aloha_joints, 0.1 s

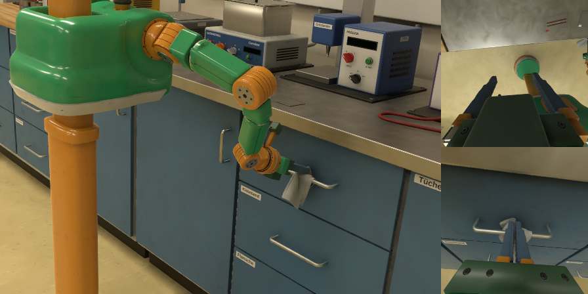R joints 49 73 -120 100 -62 -56 -32, 398 -320 713, 93 -1 -36, 0 -100 1, 3. L joints 155 21 -131 58 -36 115 -153, 335 179 1099, 0 0 -100, 0 -100 0, 80. Torso joints 683. Camera -719 -1207 1265, 64 69 -34, 75 -66 6
[2.706, 0.374, -2.280, 1.014, -0.632, 2.010, -2.672, 1.00, 0.864, 1.270, -2.091, 1.751, -1.080, -0.980, -0.554, 0.04, 0.683]

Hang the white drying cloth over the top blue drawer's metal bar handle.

[2.705, 0.372, -2.280, 1.010, -0.632, 2.012, -2.673, 1.00, 0.867, 1.267, -2.091, 1.752, -1.066, -0.968, -0.564, 0.30, 0.683]
